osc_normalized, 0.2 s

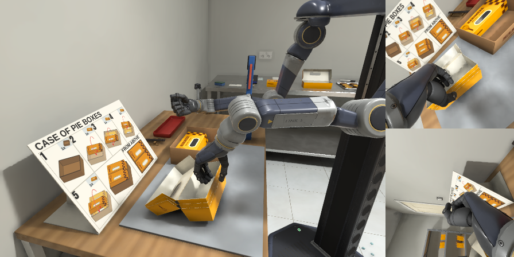R 605 -362 268, 49 71 50, 87 -44 -23, 0, tips 35 65 102, 20 42 64, 6 40 64, -10 37 59, -22 37 55. L 622 -18 114, -14 8 -99, -56 81 14, 22, tips 15 -28 124, 21 -65 125, 4 -65 125, -13 -66 122, -27 -68 109. Base. Camera 918 470 514, -39 -84 -39, -90 43 -2

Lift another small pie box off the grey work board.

[0.000, 0.000, 0.000, 0.000, 0.000, 0.000, 1.00, 0.000, 0.000, 0.000, 0.000, 0.000, 0.000, 0.000, 0.000, 0.000, 0.000, 0.000, 0.000, 0.000, 0.000, 0.000, 0.002, -0.002, -0.012, 0.000, 0.000, 0.000, 0.55, 0.000, 0.000, 0.000, 0.000, 0.000, 0.000, 0.000, 0.000, 0.000, 0.000, 0.000, 0.000, 0.000, 0.000, 0.000, 0.000, 0.000, 0.000]
